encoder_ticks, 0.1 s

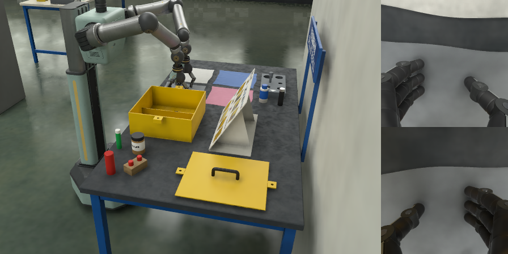R joints 111 6 -128 99 -52 16 4, 496 -24 18, -1 0 -100, -100 5 1, 59, tips 0 -39 145, 23 37 147, 0 37 147, -23 37 147. L joints 106 25 -122 104 -62 8 -16, 508 130 18, 0 0 -100, 100 -6 0, 59, tips 0 39 145, 23 -38 147, 0 -38 147, -23 -38 147. Torso joints 666. Base. Camera 969 -1943 912, -17 85 -49, 98 21 1
3307,2113,592,3170,1455,2227,2091,59,0,-39,145,23,37,147,0,37,147,-23,37,147,3255,2327,656,3227,1340,2141,1864,59,0,39,145,23,-38,147,0,-38,147,-23,-38,147,666,0,0,2048

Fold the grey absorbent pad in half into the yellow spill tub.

3305,2112,590,3172,1456,2220,2093,61,0,-39,145,23,39,147,0,39,147,-23,39,147,3252,2326,654,3227,1343,2134,1866,59,0,38,145,23,-37,147,0,-37,147,-23,-38,146,666,0,0,2048
